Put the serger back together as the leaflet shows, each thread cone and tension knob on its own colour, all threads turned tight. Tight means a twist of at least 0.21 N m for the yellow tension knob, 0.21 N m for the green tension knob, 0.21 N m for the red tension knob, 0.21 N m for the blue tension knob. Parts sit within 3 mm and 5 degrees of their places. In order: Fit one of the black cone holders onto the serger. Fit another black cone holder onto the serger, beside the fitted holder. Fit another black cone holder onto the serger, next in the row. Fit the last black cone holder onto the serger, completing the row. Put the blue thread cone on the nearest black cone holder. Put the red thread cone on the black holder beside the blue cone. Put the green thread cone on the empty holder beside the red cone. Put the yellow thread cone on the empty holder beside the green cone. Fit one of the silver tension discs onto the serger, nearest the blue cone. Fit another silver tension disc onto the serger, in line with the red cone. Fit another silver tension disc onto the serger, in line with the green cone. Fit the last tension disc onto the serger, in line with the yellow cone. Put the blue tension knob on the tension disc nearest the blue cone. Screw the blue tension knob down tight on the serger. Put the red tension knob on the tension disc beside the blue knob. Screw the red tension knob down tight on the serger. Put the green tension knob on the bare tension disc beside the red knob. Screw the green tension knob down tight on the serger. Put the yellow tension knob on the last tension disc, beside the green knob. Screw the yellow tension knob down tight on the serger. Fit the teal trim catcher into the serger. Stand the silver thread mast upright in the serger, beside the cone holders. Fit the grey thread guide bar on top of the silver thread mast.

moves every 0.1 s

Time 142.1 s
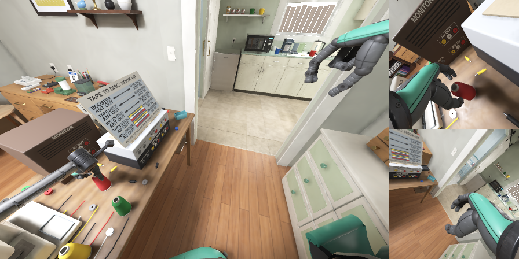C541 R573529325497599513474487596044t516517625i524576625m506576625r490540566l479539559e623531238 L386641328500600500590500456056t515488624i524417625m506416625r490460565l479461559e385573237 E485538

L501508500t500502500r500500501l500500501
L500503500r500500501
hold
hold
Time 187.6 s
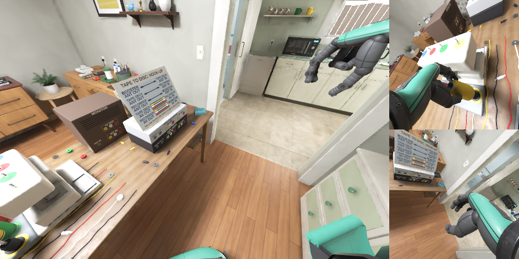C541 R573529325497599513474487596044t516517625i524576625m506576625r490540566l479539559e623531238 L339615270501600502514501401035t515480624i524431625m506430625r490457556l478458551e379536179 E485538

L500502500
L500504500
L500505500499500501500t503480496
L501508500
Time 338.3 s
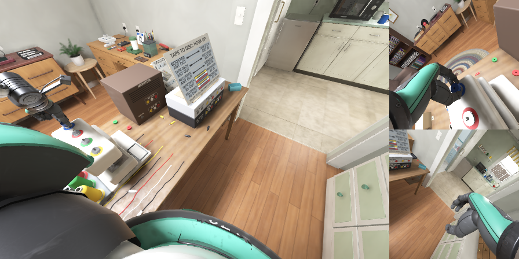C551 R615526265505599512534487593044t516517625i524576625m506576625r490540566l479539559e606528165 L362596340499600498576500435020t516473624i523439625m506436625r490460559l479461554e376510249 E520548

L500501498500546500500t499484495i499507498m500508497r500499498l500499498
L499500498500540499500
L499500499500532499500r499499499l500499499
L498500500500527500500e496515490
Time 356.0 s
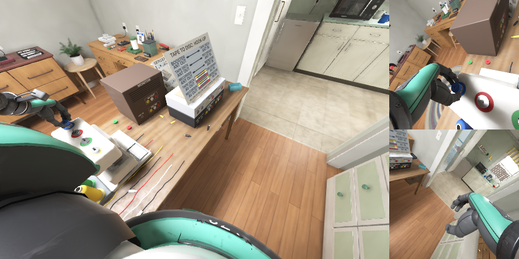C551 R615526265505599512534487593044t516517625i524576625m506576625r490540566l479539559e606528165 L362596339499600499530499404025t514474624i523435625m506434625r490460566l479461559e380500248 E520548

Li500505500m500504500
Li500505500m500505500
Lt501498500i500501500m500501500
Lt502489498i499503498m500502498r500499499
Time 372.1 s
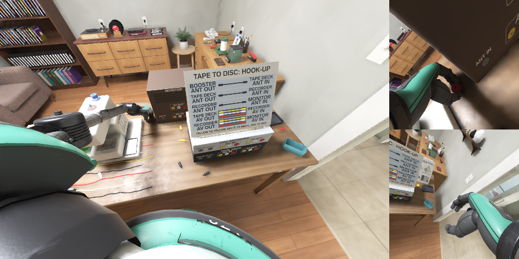C551 R615526265505599512534487593044t516517625i524576625m506576625r490540566l479539559e606528165 L419657400500600500485500401021t515473624i524438625m506437625r490460561l479460555e410567304 E520548

hold
L499496499t500486497m500507498r500499497l500499498
L497490497
L496478495e478481495
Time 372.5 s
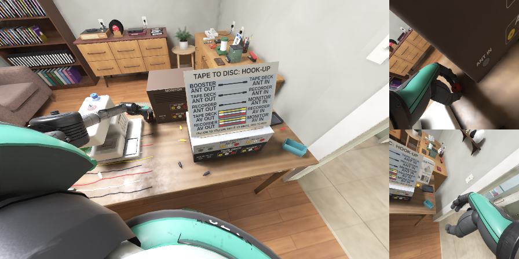C551 R615526265505599512534487593044t516517625i524576625m506576625r490540566l479539559e606528165 L419656400500600500485500401021t515473625i524438625m506437626r490459558l479459553e408566303 E520548

L495467493i499506498r499499498l500499498
L495456494t501486496m500508497
L496448495t502484496i499507498
L498443498499500500500t502482495i499508498m500509496r500498499
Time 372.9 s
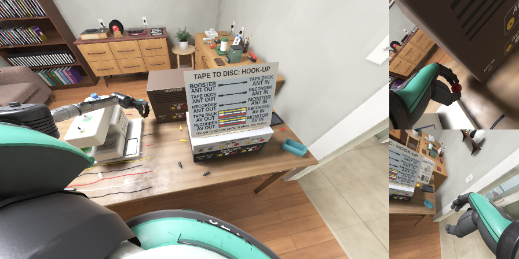C551 R615526265505599512534487593044t516517625i524576625m506576625r490540566l479539559e606528165 L417639397500600501485501401021t515473625i524438625m506436626r490458556l478458551e396555299 E520548

L499442499m500510496
L500442499
L500442500
L500441500
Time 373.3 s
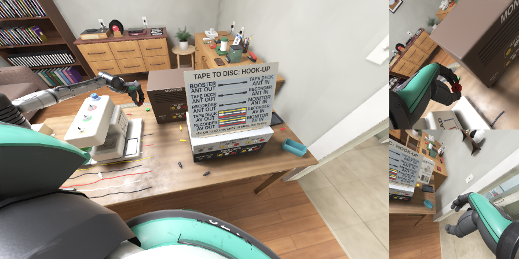C551 R615526265505599512534487593044t516517625i524576625m506576625r490540566l479539559e606528165 L417615397500600500485500401021t515473625i524438626m506437626r490457556l478458551e389545295 E520548

L500441500
L500443499
L502446498500499500500
L506454493500496500500
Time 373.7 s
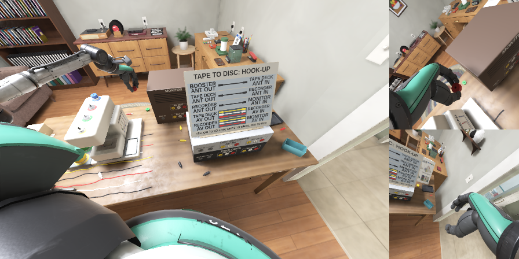C551 R615526265505599512534487593044t516517625i524576625m506576625r490540566l479539559e606528165 L417591397500600500486501401021t515473625i524438626m506437626r490457556l478458551e387540293 E520548

L510465487499492500500
L517480480499488500500
L522491475500484500500
L525498471500481500500
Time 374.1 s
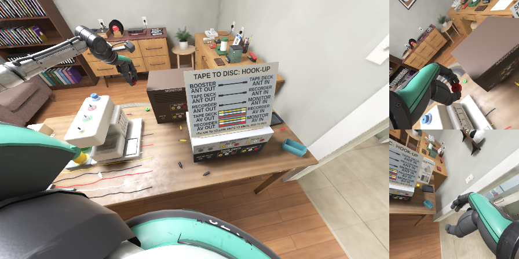C551 R615526265505599512534487593044t516517625i524576625m506576625r490540566l479539559e606528165 L423581390500600500499500400021t515473625i524438626m506437626r490457556l478458551e384537289 E520548

L526499470499480500500
L526500470499481500500
L526500470499481500500
L526501471499481500500
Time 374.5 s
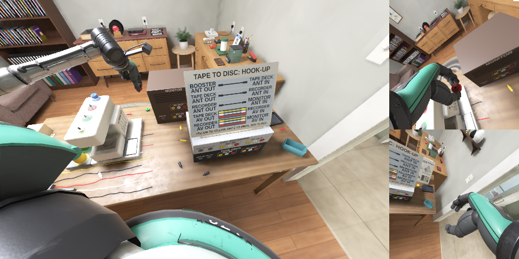C551 R615526265505599512534487593044t516517625i524576625m506576625r490540566l479539559e606528165 L435581376500600501531501405021t515473625i524438626m506437626r490457556l478458551e384537289 E520548

L524501474499483500500e508502512
L518501479499487500500
L512500486499491500500
L507501493
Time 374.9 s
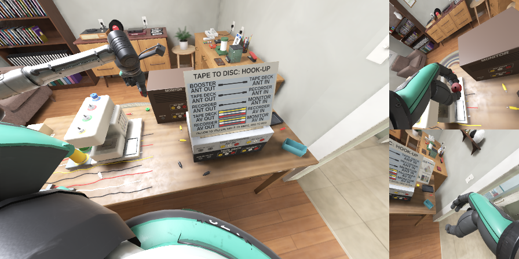C551 R615526265505599512534487593044t516517625i524576625m506576625r490540566l479539559e606528165 L442580368500600501548501412021t515473625i524438626m506437626r490457556l478458551e386537293 E520548

L503500498499499500500
hold
hold
B499502502
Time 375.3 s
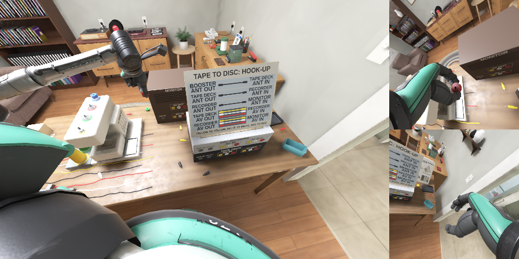C551 R615526265505599512534487593044t516517625i524576625m506576625r490540566l479539559e606528165 L443581367500600500550500413021t515473625i524438626m506437626r490457556l478458551e387538293 E520548

B496509506
B492519512
B488528518
B485534523
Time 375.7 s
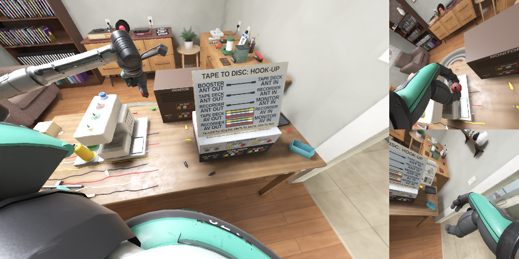C551 R615526265504599513534487593044t516517625i524576625m506576625r490540566l479539559e604528165 L443580367500600500550500413021t515473625i524438626m506437626r490457556l478458551e385538294 E520548

B483538526
B483539526
B484536524
B487530520
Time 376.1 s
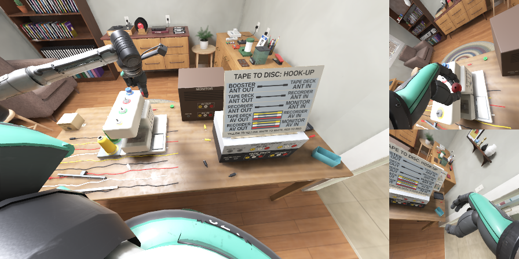C551 R615525265505599512534487593044t516517625i524576625m506576625r490540566l479539559e607528165 L443581367501600500550500413021t515473625i524438626m506437626r490457556l478458551e388538293 E520548

B490523515
B495513509
Lt503482495 B498507505
L504499500 B497510507
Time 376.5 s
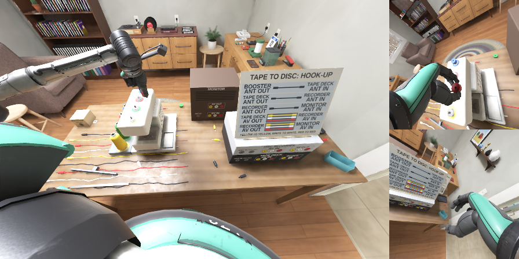C551 R615525265505599512534486593044t516517625i524576625m506576625r490540566l479539559e607528166 L443581367501600500550500413021t515473625i524438626m506437626r490457556l478458551e388538293 E520548

B494520513
B492530519
B490537523
B489540526
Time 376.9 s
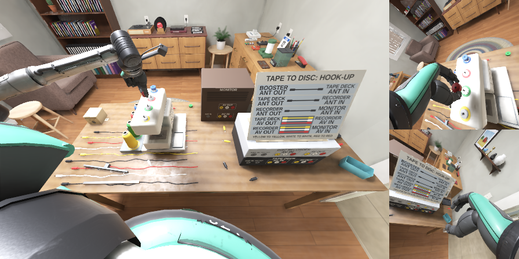C551 R615526265504599513534487593044t516517625i524576625m506576625r490540566l479539559e603528167 L443580367500600500550500413021t516473625i524438626m506437626r490457556l478458551e383538293 E520548

B489540526
B490537524
B491530519
Lt500482494 B494521514
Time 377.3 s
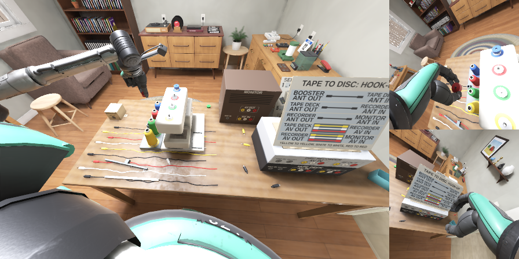C551 R615525265505599512534487593044t516517625i524576625m506576625r490540566l479539559e606528166 L443581367501600500550500413021t516473625i524438626m506437626r490457556l478458551e386537293 E520548

B497510507
hold
hold
hold
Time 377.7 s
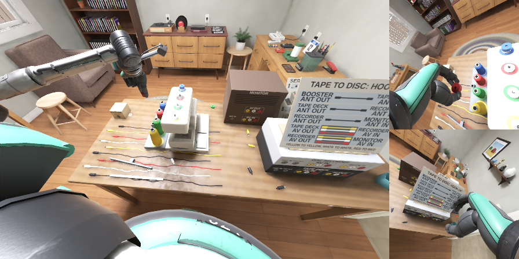C551 R615525265505599512534487593044t516517625i524576625m506576625r490540566l479539559e607528165 L443581367501600500550500413021t515473624i524438626m506437626r490457556l478458551e387537293 E520548

hold
hold
hold
hold
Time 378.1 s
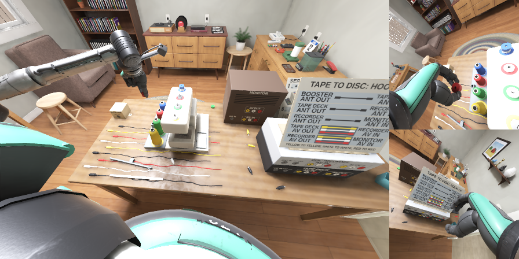C551 R615525265505599512534487593044t516517625i524576625m506576625r490540566l479539559e607528165 L443581367501600500550500413021t515473624i524438626m506437626r490457556l478458551e387538293 E520548

hold
hold
hold
L501492501500499500500
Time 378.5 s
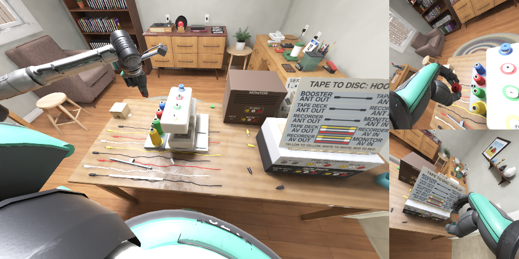C551 R615526265505599512534487593044t516517625i524576625m506576625r490540566l479539559e606528165 L443581367500600500550500413021t515473624i524438626m506437626r490457556l478458551e387537293 E520548

L504482503500497500500
L509469505500495500500
L513461506500493500500
L518460508500491500500
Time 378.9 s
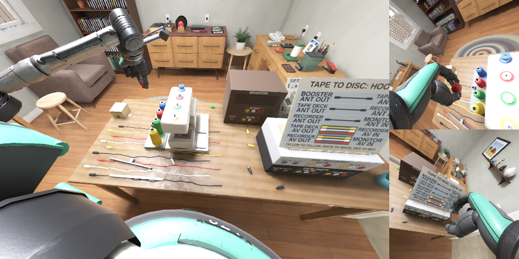C551 R615526265505599512534487593044t516517625i524576625m506576625r490540566l479539559e606528165 L446571368501600501555500416021t515473624i524438626m506437626r490457556l478458551e392537299 E520548

L521465511499488500500
L524476514499486501500e537495531
L528488516500484501500e538483528
L531495517500482501500e537472523
